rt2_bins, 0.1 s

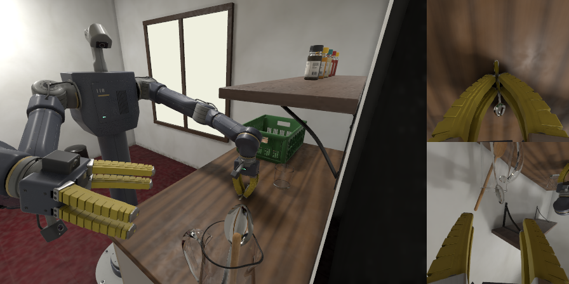R 851 -331 298, 72 65 -26, -67 74 0, 91. L 794 144 4, 0 -2 -100, -99 -14 0, 4. Camera 1106 -471 502, -57 73 -37, 79 62 0

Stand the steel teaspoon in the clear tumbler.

0 128 128 128 128 128 128 45 128 128 129 128 128 128 255
